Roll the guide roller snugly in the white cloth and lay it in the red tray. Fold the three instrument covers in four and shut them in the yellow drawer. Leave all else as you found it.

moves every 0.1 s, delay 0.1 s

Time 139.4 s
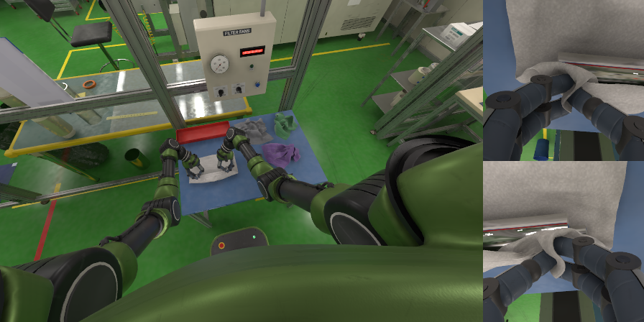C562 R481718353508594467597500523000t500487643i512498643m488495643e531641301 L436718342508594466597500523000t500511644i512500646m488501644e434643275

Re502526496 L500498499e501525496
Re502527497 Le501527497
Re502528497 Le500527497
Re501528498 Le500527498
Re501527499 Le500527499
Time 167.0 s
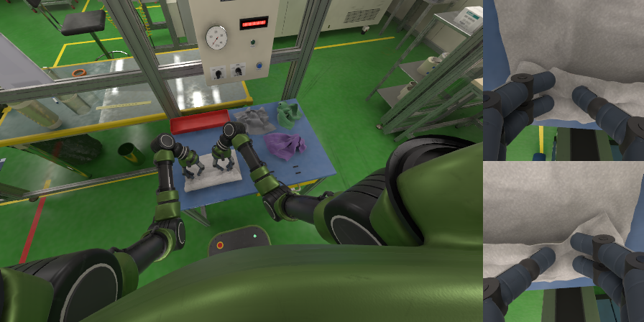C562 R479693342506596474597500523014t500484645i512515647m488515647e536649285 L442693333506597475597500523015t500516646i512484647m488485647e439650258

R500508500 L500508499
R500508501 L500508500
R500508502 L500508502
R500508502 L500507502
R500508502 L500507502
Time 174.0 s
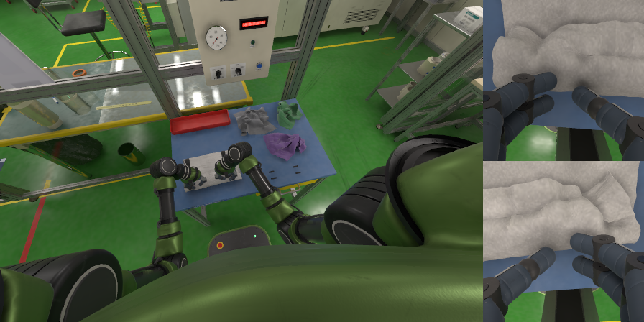C562 R482693330500600500597500523014t500484645i512514646m488515647e547654265 L445693321500600500597500523014t500516646i512486646m488485647e444654234

R499501504 L498501507
R499502504 L499501507
R499501504 L499501507i500497502
R500501505 L498501508
R500501505i500504501 L498501508
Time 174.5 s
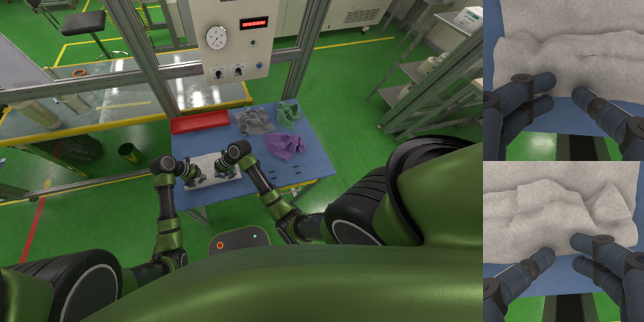C562 R481693332500600500597500524014t500484645i512514647m488515647e546654267 L445693324500600500597500523014t500516646i512484647m488485647e443654237

R500502505 L498501507
R499501504 L498501507i500499500
R500501503t500499500 L498501506t500501500
R500501502 Li500501499
Ri500502501 Li500502499
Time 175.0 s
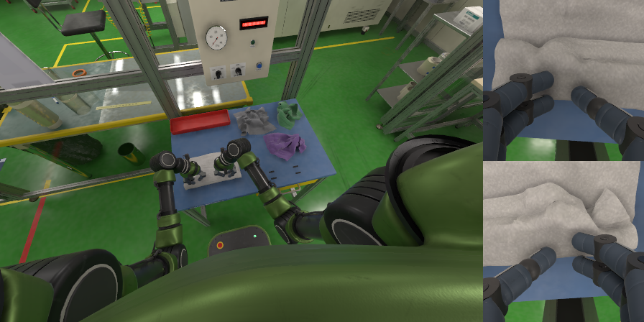C562 R481693334500600500597500524014t500485645i512516647m488515647e545654268 L444693327500600500597500523015t500516645i512483648m488485647e443654240

Rt500498501
Ri500501501
Lt500501501
Ri500501500
Rt500498501
R500501500 L500500500
R500498504i500500499 L499497502
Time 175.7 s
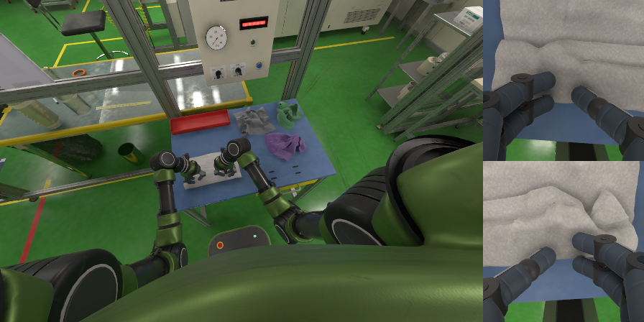C562 R481693334500600500597500524014t500485645i512516647m488515647e545654268 L444693327500600500597500523014t500516645i512485647m488485647e443654240

R499495509t500497502i500499500 L498495506
R497494515498500499500 L497493511499500500500
R496494518497500499500t500499500i500499500 L496494515497500499500
R495497522495500499500t500501499 L495496519495500499500
R495500523494500499500t500502499 L495500521494500499500
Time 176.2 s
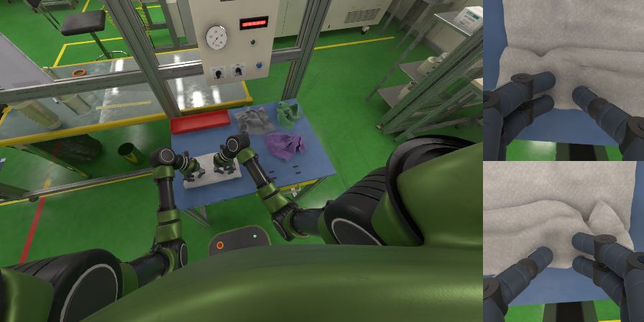C562 R480691339501600498597500523016t500482647i512516647m488515647e542652274 L443691331500600498597500523015t500517646i512485647m488485647e441653246

R495504524493500498500 L495504522493500499500
R495507522494500498500 L495508521494500498500
R496511518495500499500 L496511518495500498500
R497514514496500499500 L497513514496500499500
R498515509 L498515510
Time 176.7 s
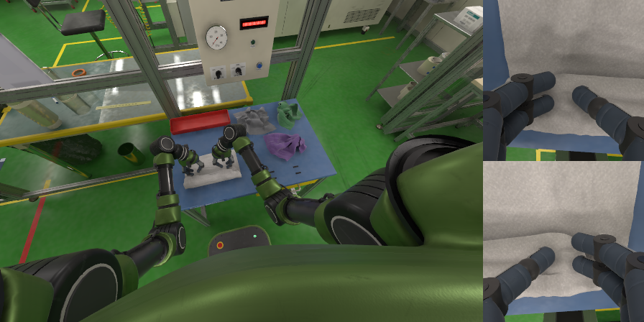C562 R478695349503599488597500524015t500484646i512515647m488515647e536649285 L441695340503599488597500523015t500517646i512485647m488485647e439651258

R499516506498500500500 L499516506498500500500
R499514503 L500515503
R500513501 L500513500
R501511498 L501511499
R501509496 L501508497
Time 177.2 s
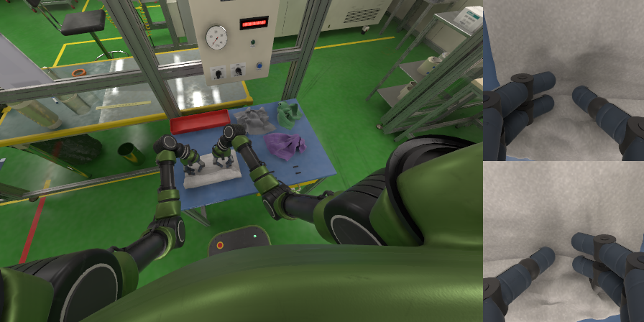C562 R477700350503599486597500524015t500484646i512515647m488515647e535648287 L440700341503599486597500523015t500517646i512485647m488485647e439650260

R502506494 L502506495
R502504493 L502504493
R502502492 L502502491
R502500491 L502500490
R502500491 L502499490
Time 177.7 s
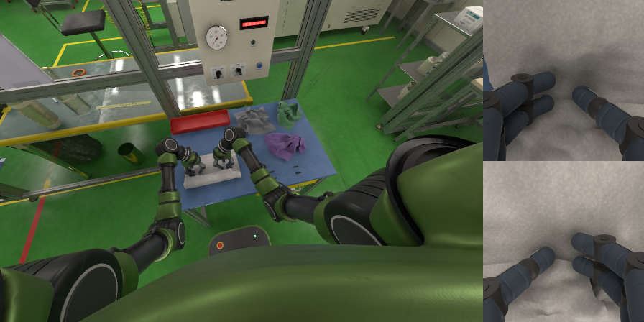C562 R478703348503599486597500524014t500484646i512515646m488515647e536649285 L441703339503599486597500523015t500517646i512485647m488485647e439651258

R503500490 L502499491
R503500490 L503500491
R503500491 L503500491
R502500493
L501499496
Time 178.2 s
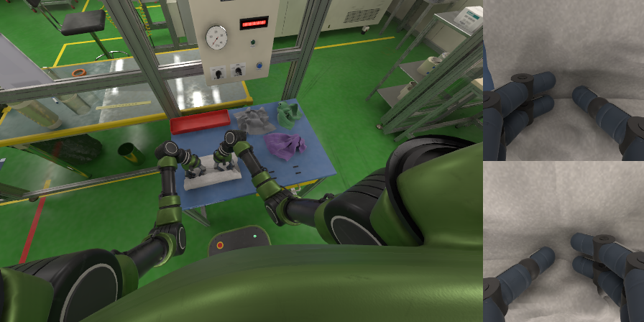C562 R479703345503599487597500524014t500484646i512515646m488515647e538650282 L442703336503599487597500523015t500517646i512485647m488485647e440652254

hold
hold
hold
R500495502 L500495501
R499490504500501500500 L499490503
R499485505 L499485504
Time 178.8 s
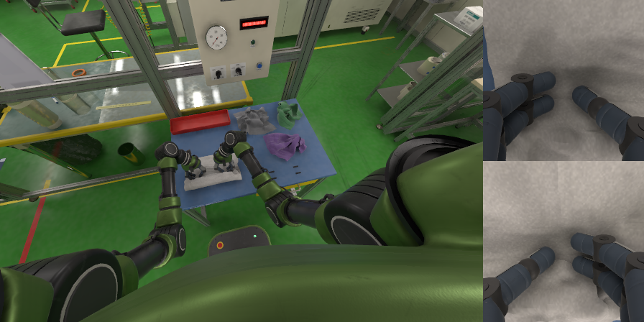C562 R479702345503599486597500524014t500484646i512515647m488515647e538650282 L442702336503599486597500523015t500517646i512485647m488485647e440652255

R499483503501501500500 L499484504501500500500
R500482501502500500500 L500483502502499500500
R500482499503500500500 L501483499503500500500
R501482496503500501500 L502483496503500500500
R501484494503500501500 L502484493503500501500
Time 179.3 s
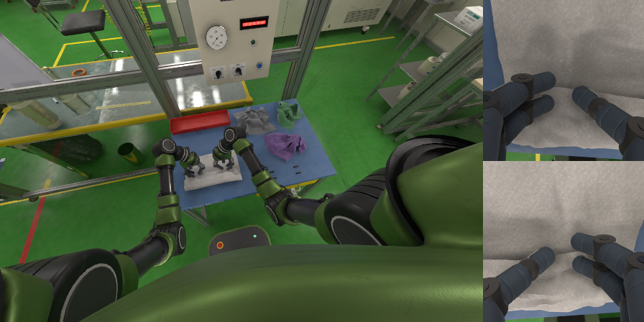C562 R478696346503599489597500523014t500484646i512515647m488515647e538650282 L441696337503599489597500523015t500517646i512485647m488485647e440652254

R503486489503500501500 L503486489503500501500
R504489484504500501500 L504488483504500501500
R506491477505500501500 L506491476504500501500
R507494472505500501500 L507494471505500501500
R507496470505500501500 L508497469505500501500
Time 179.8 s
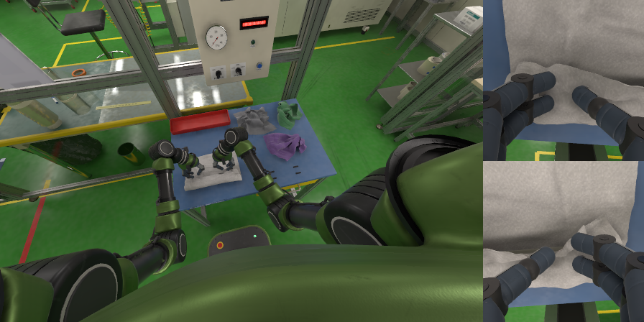C562 R480691340501600494597500523014t500484646i512515647m488515647e542652274 L443691331502600494597500523015t500517646i512485647m488485647e442653245

R507499472505500501500 L507499470505500501500
R505502477 L506502475504500501500
R504504482 L505504481
R503506488501500500500 L503507488
R502508492 L502507492
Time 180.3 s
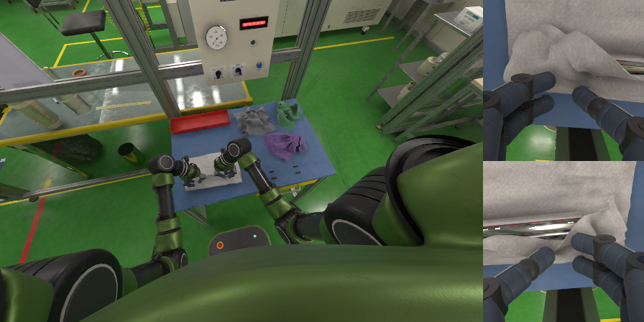C562 R482691330501600500597500523014t500484646i512515647m488515647e547654265 L445691321500600500597500523015t500517646i512485647m488485647e444654234

hold
R501503497 L501503497
hold
hold
hold
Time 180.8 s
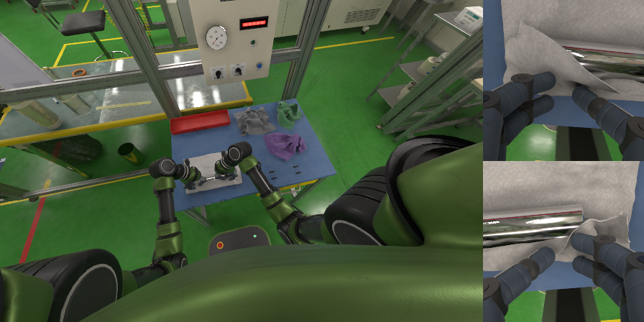C562 R482693329501600500597499523014t500484646i512515647m488515647e548654264 L445693320500600500597500523015t500517646i512485647m488485647e444654232

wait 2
R500501499 L500500499
R500502499 L500501499
hold
R501502499 L501502500
hold
